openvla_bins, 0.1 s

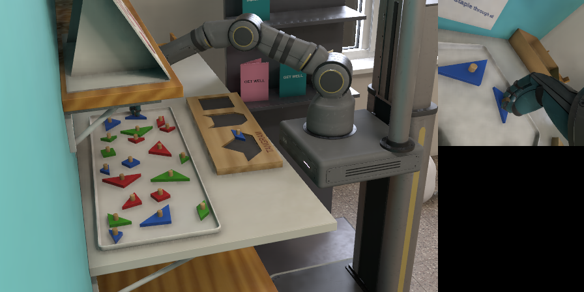R -265 -110 1844, 3 90 44, -51 -37 78, 6, tips 13 30 104, 20 50 106, 5 49 105. Base. Camera 736, -3 -90 -44

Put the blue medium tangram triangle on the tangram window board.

128 123 126 128 128 128 10 128 128 128 128 128 128 128 128 128 128 128 128
